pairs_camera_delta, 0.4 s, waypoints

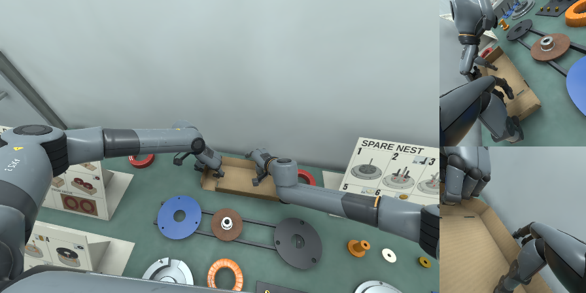R 144 84 816, -4 47 88, -30 -85 44, 71, tips 18 -13 122, 29 104 124, 6 44 75, -13 40 67. L -46 104 781, -16 58 80, -97 -23 -3, 21, tips 18 -21 108, 26 -73 109, 6 -44 75, -13 -40 67. Base. Head 6 52. Camera 718, 0 -62 -79

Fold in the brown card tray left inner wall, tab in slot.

R: position x=-2 y=+6 z=+8 rotation rx=+1.4 ry=-0.6 rz=+0.5 grip=-14 thumb thumb_x=+5 thumb_y=+7 thumb_z=+3 index index_x=+1 index_y=+1 index_z=+0 middle middle_x=+0 middle_y=+0 middle_z=+0 ring ring_x=+0 ring_y=+0 ring_z=-1 | L: position x=+0 y=+4 z=+6 rotation rx=-0.3 ry=+0.2 rz=-0.1 grip=+3 thumb thumb_x=-2 thumb_y=+3 thumb_z=+3 index index_x=+0 index_y=-1 index_z=+1 middle middle_x=+0 middle_y=-1 middle_z=+0 ring ring_x=+0 ring_y=+0 ring_z=+0 | base forward=+0 left=+0 turn_left=+0.0 | head pan=-0.1 tilt=-0.1
